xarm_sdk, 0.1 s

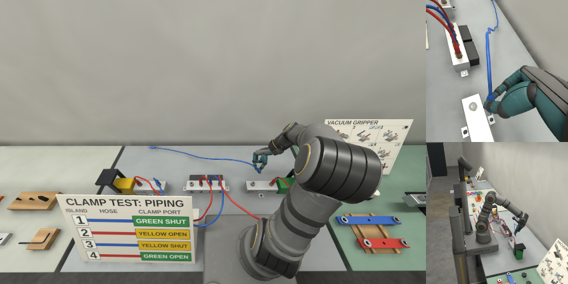R 350 -47 142, -52 9 -85, 70 61 -37, 2, tips 16 29 104, 13 49 105, 6 38 53. Base. Camera 18 158 700, 66 0 -75, -1 -100 0
arm.set_servo_cartesian([349.7, -46.6, 142.3, -156.3, -22.5, 121.2])
arm.set_gripper_position(20)
arm.move_thumb(15.5, 29.2, 104.3)
arm.move_index(13.2, 49.1, 105.2)
arm.move_middle(5.5, 38.3, 52.5)
base.move(0.0, 0.0, 0.0)

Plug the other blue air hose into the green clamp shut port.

arm.set_servo_cartesian([345.7, -42.8, 144.6, -161.9, -32.4, 129.3])
arm.set_gripper_position(2)
arm.move_thumb(17.4, 55.2, 92.2)
arm.move_index(18.2, 24.3, 92.1)
arm.move_middle(5.5, 38.3, 52.4)
